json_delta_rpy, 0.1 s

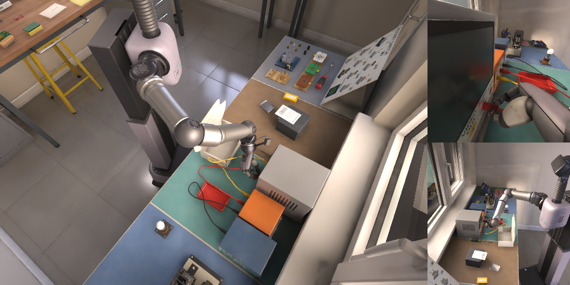R 518 -315 56, 62 -23 -75, -49 -86 -14, 1, tips 14 31 104, 13 52 105, 5 38 53, -9 37 46. Base. Camera 464 -732 1003, -14 49 -86, 98 21 -4

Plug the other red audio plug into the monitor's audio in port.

{"arm": {"position": {"x": -1.0, "y": -0.5, "z": 0.5}, "rotation": {"roll": -0.1, "pitch": 0.2, "yaw": 0.3}, "grip": 0.00, "thumb": {"thumb_x": -0.1, "thumb_y": -1.5, "thumb_z": 1.2}, "index": {"index_x": 0.0, "index_y": 1.8, "index_z": 2.0}}}
